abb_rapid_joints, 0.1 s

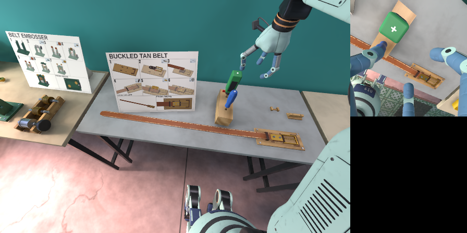R joints 3 15 72 0 78 86, 526 -26 280, 8 -2 -100, 3 -100 2, 72, tips 0 -47 146, 37 21 146, -37 21 146. Torso joints 171. Base. Head 9 57. Camera 48 220 607, 53 8 -84, 15 -99 0
MoveAbsJ [2.5,14.7,71.8,-0.4,77.8,85.8], vmax, fine, tool0;
g_MoveTo 72.1;
Set_thumb [0.0,-47.3,146.1];
Set_index [36.8,21.3,146.3];
Set_middle [-36.7,21.2,146.2];
Set_torso [170.8];
Set_base [0.0,0.0,0.0];
Set_head [8.5,57.3];

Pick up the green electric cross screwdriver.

MoveAbsJ [-0.8,22.3,58.3,-0.8,88.3,94.4], vmax, fine, tool0;
g_MoveTo 76.9;
Set_thumb [0.0,-45.6,146.1];
Set_index [40.0,23.4,146.4];
Set_middle [-40.3,23.3,146.3];
